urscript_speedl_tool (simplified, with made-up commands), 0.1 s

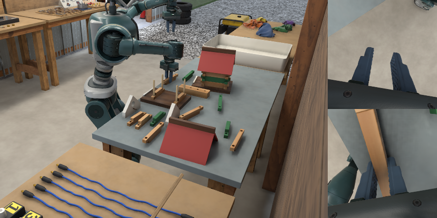R 55 716 1759, 1 100 0, 83 0 -56, 17. L 60 454 1986, 0 100 2, -94 0 -35, 28. Base. Camera 736, 2 47 89, 100 -4 0

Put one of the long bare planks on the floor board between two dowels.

right: speedl(in_tool([-0.006, 0.008, -0.118, 0.00, -0.01, 0.08]), a=5)
right: rq_move(255)
left: speedl(in_tool([0.000, 0.000, 0.000, 0.00, 0.00, 0.00]), a=5)
left: rq_move(190)
set_base([0.000, 0.000, 0.00])
